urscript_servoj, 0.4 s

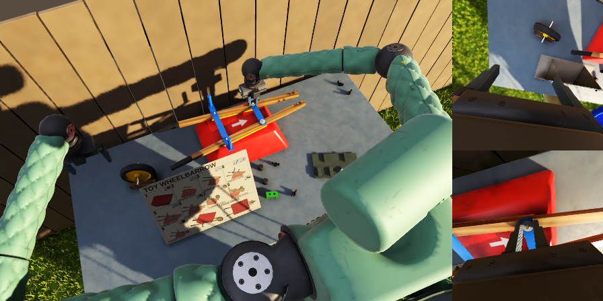R joints 77 29 -97 86 -101 76 -121, 837 -66 154, 0 0 -100, 1 -100 0, 22. L joints 87 85 -85 111 90 -92 26, 628 601 403, 0 0 -100, 0 -100 0, 110. Torso joints 792. Base. Camera -5 283 1303, 49 -11 -87, -35 -93 -8
servoj([1.3511, 0.4991, -1.6866, 1.5063, -1.7619, 1.3330, -2.1130]) # right
rq_move(203) # right
servoj([1.5123, 1.4901, -1.4752, 1.9362, 1.5738, -1.6027, 0.4458]) # left
rq_move(0) # left
set_torso([0.792])
set_base([0.000, 0.000, 0.0000])

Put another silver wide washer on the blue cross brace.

servoj([1.3513, 0.4991, -1.6875, 1.5060, -1.7611, 1.3335, -2.1219]) # right
rq_move(168) # right
set_base([0.000, 0.000, 0.0002])
